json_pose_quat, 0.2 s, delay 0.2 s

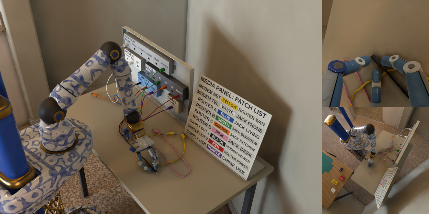R 320 -312 801, -19 -68 -71, 20 68 -71, 22, tips 0 -19 146, 16 11 147, -15 11 147. Base. Camera -570 -1078 2030, 62 50 -60, 63 -78 0
{"arm": {"position": [0.320, -0.312, 0.801], "rotation": [0.052, -0.133, -0.915, 0.378], "gripper": 0.022, "thumb": [0.000, -0.019, 0.146], "index": [0.016, 0.011, 0.147], "middle": [-0.015, 0.011, 0.147]}, "base": [0.000, 0.000, 0.000]}

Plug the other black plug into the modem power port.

{"arm": {"position": [0.321, -0.310, 0.800], "rotation": [0.052, -0.132, -0.916, 0.374], "gripper": 0.034, "thumb": [0.000, -0.018, 0.146], "index": [0.018, 0.016, 0.148], "middle": [-0.017, 0.016, 0.148]}}
